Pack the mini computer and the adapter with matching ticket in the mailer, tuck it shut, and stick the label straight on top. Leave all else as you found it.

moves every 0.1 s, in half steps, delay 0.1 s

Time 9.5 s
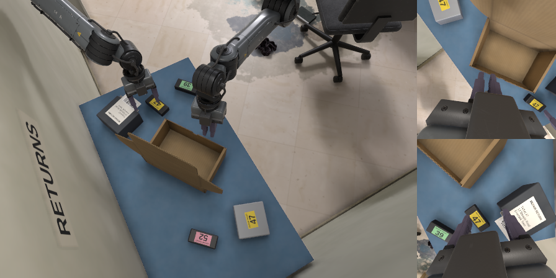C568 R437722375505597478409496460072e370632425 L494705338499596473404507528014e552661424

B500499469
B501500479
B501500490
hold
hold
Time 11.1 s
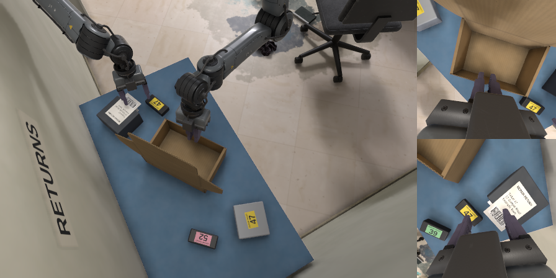C568 R430722379503597477405495468072e365638436 L483714337496596473407507536014e547669417

R500502500e498518495 L500522500e500522500
Re500510496 L500514500e500514500
hold
hold
R521504512501486498486 L528502466495502502540
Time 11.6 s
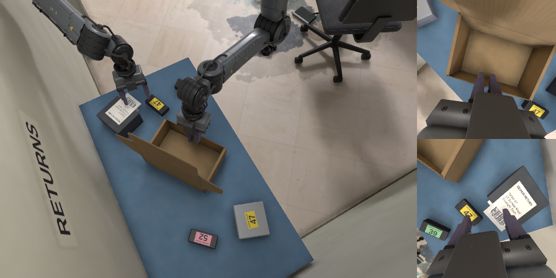C568 R430722379503597477405495468072e365642434 L483718337496596473407507536014e547674417

R542506525501470496500 L557506430491504507540
R549506528501466496500 L570506420490504509540
R544508526500466496500 L567506421488504508540
R537518516500466496500 L569506417488504508540
R529526507500466496500 L568506419488504508540
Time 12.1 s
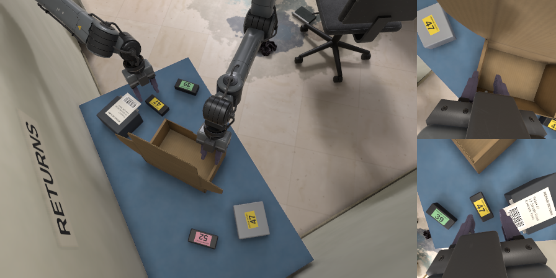C568 R440724385512597480418499443058e366643434 L499719318489593465408504539044e538675422

R520536497498466495500 L566506419488504508535
R514540492496468494500 L563508417489504506500
R507526494497480497500 L554512416489502506500
L547516413487502506500
L538520409487502506500
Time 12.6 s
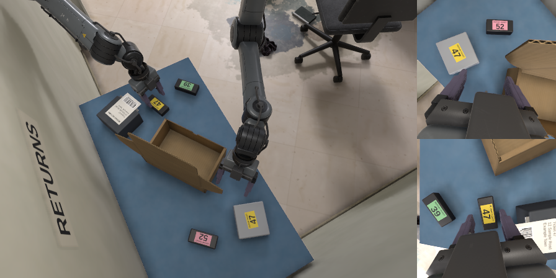C568 R445732385520596482435500424058e368645435 L516722295481588456409501542086e526674411

R497500501 L530522407489502506500
L523526404489502506500
L517528401489500506500
L514530404490500505500
L513528413490500505500
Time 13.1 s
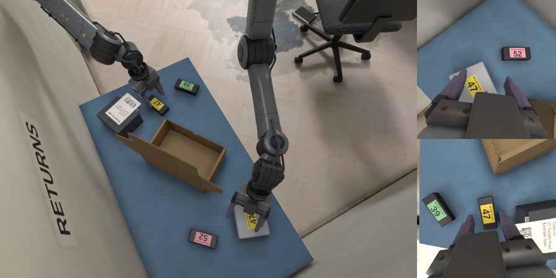C568 R444732385520596482435500424058e367645435 L522729271475582448410500544086e531667388

L510518442
L507506477
L501504498500500500500
hold
R500502500
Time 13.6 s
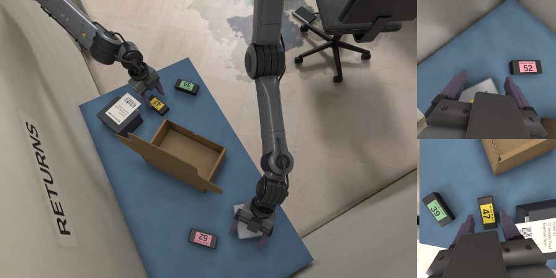C568 R444732385520596482435500424058e367645435 L524733259473579444410500544086e535658373

R502522501 L502510501
R501550503 L501528503
R501560503e514514501 L501536503498500499500
R501550498 L500534500497500501500
R499530497 L501524498
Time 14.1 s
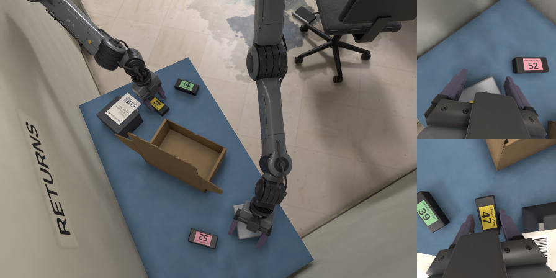C568 R444741385520596483435500424058e370647435 L524738259473578444410500544086e536657371

hold
hold
R500500500500500500460 L499500502
R500500500500500500460
R500500500500500500460
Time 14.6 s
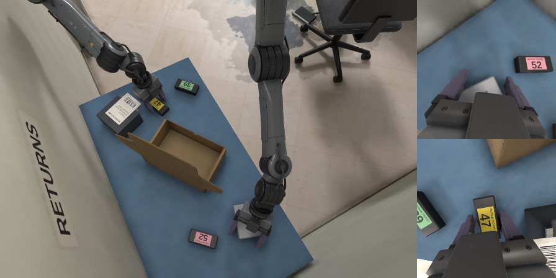C568 R444745385520596482435500424058e371648436 L524741259472578444410500544086e537654368

hold
hold
R502500501500500500460
R502498501500500500490
R502478501500500500490 L508502507
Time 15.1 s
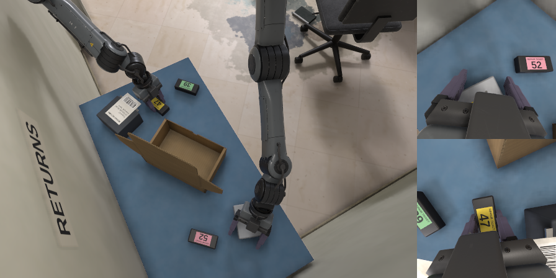C568 R444745385520596482435500424043e371648436 L524741259472578444410500544086e537654368

R501450498500500500490 L516502519
R498456499 L523500528
R497480501 L529500535500502500500
L536502540501504498500
R504500501 L537502542501504498500e509526542
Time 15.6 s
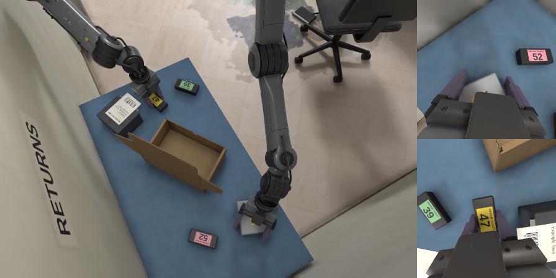C568 R444737385520596482435500424043e368646436 L529740264472577443411500545086e538660376

L537502542500504500500e509522538
L535502542502506501500e512520535
L537502542e515518534
L537502542501504498500e515514532
L535502542500504500500e514510529
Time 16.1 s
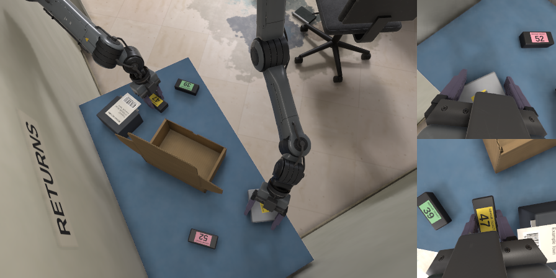C568 R444737385520596482435500424043e368646435 L537739274470578445412500548087e541666386

L533504541500504500500e515510527
L526504532e512508520
L516506519e505504509
Le502502501
hold
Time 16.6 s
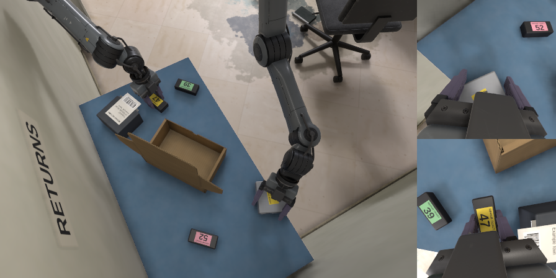C568 R444737385520596482435500424043e369646435 L544739281468577445414501551087e544668392

hold
hold
R501500503
R503500503
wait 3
R508484490496514500500 L498506499503500499508
R518468477491530501500 L493504495
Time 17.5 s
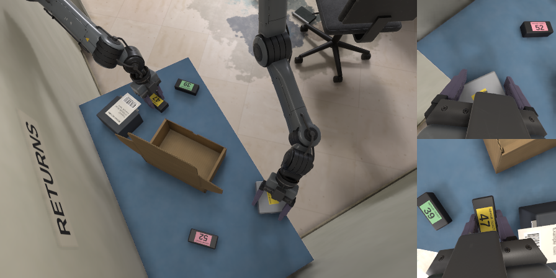C568 R444737385520596482435500424043e369646435 L544739281468577445414501551086e544669392

R522462470492536499500 L493486495
R518462471492536499500 L494464500497502497474
R516462470489536500500e516508491 L500460522487504484500
R520462471487534499500e519510490 L505468547477506472500
R519464473488534497500e522514494 L507474563472506463500
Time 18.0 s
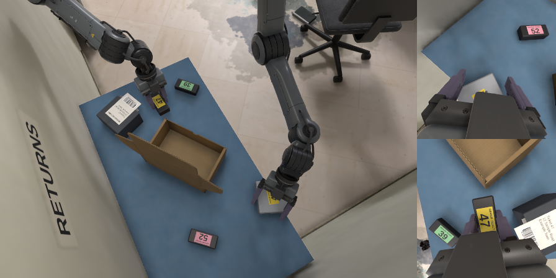C568 R449727377512594469414494449043e373649434 L544733282472577443415508552091e542671398

R520464471489534496500 L509476566469506458500
R518466466489534496500 L509478559469508458500
R516472463491534494500 L510484556469508458500e507498604
R515480461496532494500 L513492550469508458500e502494587
R512484458500532494500 L511502543469510458500
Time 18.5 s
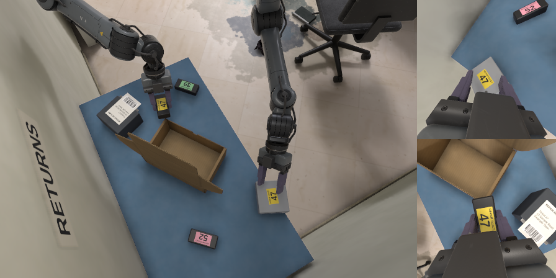C568 R455718368503590457402495481043e380654433 L546727299495565424430552549060e544674430

R510490452502532494500 L514512531469510460500
R509498450504532495500 L517522524468512462500
R508506447507534494500 L515530517465512463500
R507510445511534494500e566504470 L517536511465512463500
R505512444513532494500 L516538508465512463500
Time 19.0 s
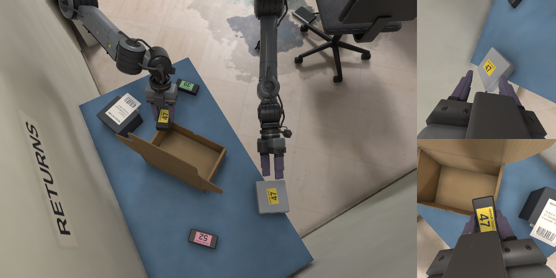C568 R457717355495592460401500512043e397660429 L550731308506538408461586533060e547673441

R504514441512532496500 L517538507463510462500
R506516442512534498500 L516538508463506462500
R504514446512532498500 L513534510466504465500
R502506467507518498500 L507520505480502479500
R500500489 L502506501494502493500
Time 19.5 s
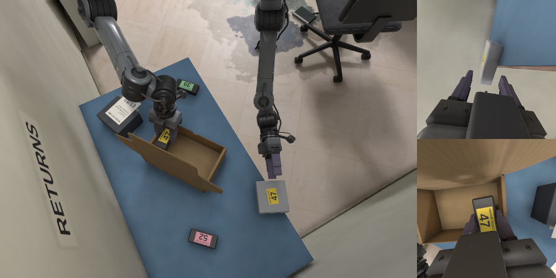C568 R459721340488596475410500543043e414655418 L555742311506503400497600503060e546674427

hold
R501500503500500500500 L500504504
hold
R501504498 L500500496
R500536500500502500500 L500500483
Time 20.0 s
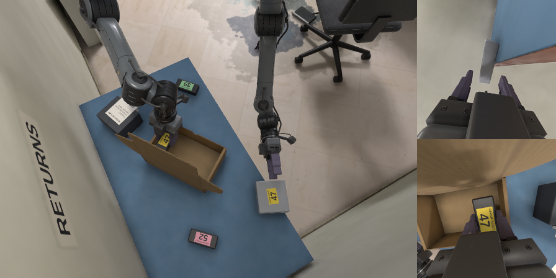C568 R459721338488596476411500545043e416655417 L555743311505500400500600500060e546674425

R498570499500504500500 L502500467
R498580499 L503498460
R499574497498502499500 L502498462
R500558500 L501500466
R500540500500502500510e514494492 L502502468500500500460
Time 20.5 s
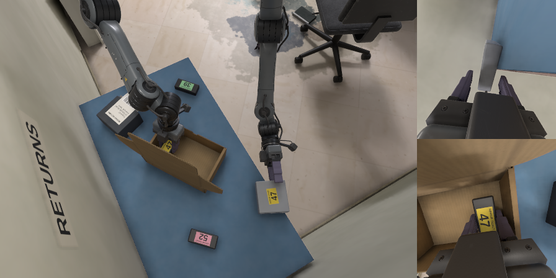C568 R459738338487596477412500547043e417653415 L555742303505500400500600500060e545674417

R498520499500500500507e507494492 L502500479500500500460
L501500492500500500460
L499502502500500500460
L499502502500500500461
hold
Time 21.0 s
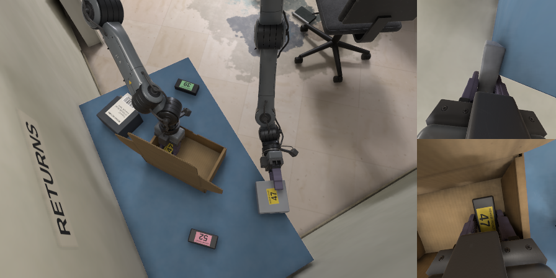C568 R458743338487596476412500547050e419653414 L556742298505500400500600500035e545674411

R502494501 L499498502502500501500
R502458501 L497480503505500504500
R499420502 L491456505510502508500
R493418502500498500500 L481440510516506515500
R492432499500496500500 L476432512522508521500
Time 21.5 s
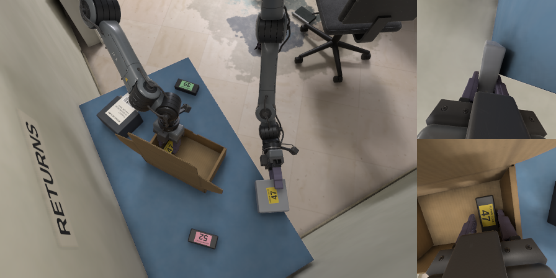C568 R459734338487596476412500547050e416654415 L555738299505505400497600505035e548674420

R485442500498494499520 L471426514528508526500e532486581
R473446502496486499500 L464418516534508528500e529484569
R458456507496478500500e458504514 L459410518537508532500e531482553
R448470507496472500500 L460408521541506533500e530484533
R442476505494468500500 L462408521542502529500e528488511
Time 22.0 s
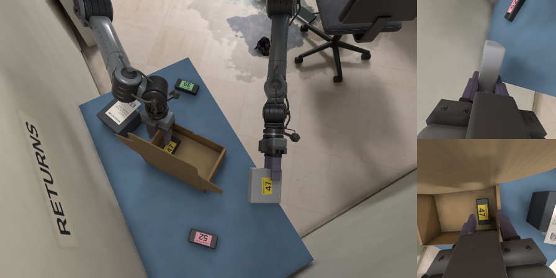C568 R452718339491596472407502537053e409656419 L546719304492536407475589537035e557670441

R439478508491468501500 L457412522541498527500
R441480509491468501500 L453422522540494524500
R444480506491468501500 L451436522540490520500
R449478499489468500500 L449450521538486513500
R455478493489468500500 L445466519536480508500
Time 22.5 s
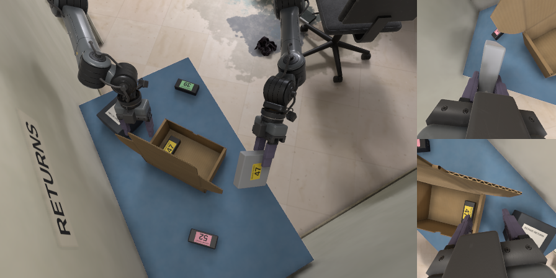C568 R436712342500593463400503507070e388654427 L534697312483568429455559567035e561670437

R465480486491466501500 L439482519531476504500
R477480476491466501500 L433496519527472498500
R487480467491468501500 L425508520525470491500
R495480464489468500500 L421524521523468485500e532492429
R498482467489472500500 L421538521520466482500e526488411
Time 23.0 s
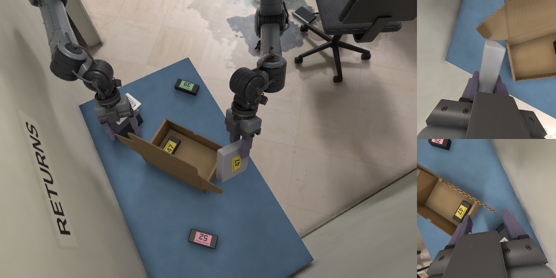C568 R428706337513589457403501474070e376648429 L517694319500587450439539569035e547674421

R496490483496486500500 L418544524517466479500e492488411
R497498497 L416546527513466477500e457490417
R500500500500500500500 L417546525512466475500
L432536521511470478500
R500500500 L461514511
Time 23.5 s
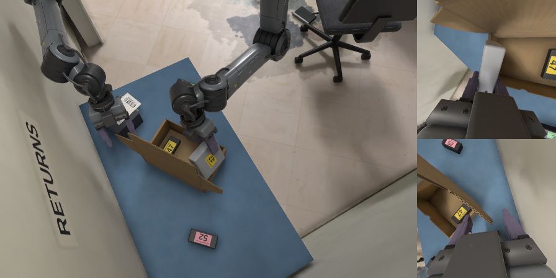C568 R427704332518588455407500462070e375646428 L497706325530590468428544554035e542671398

L490502505501498498500
hold
hold
hold
hold
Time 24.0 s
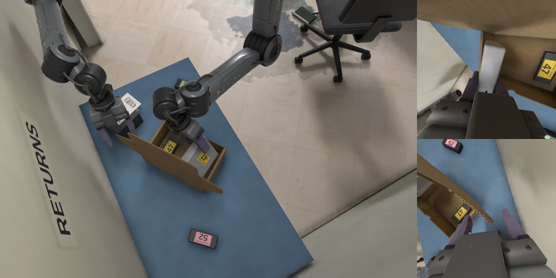C568 R427704332518587455407500462070e375646428 L490709327540588475426547548035e537670394

R501500498
R499500497
hold
hold
hold
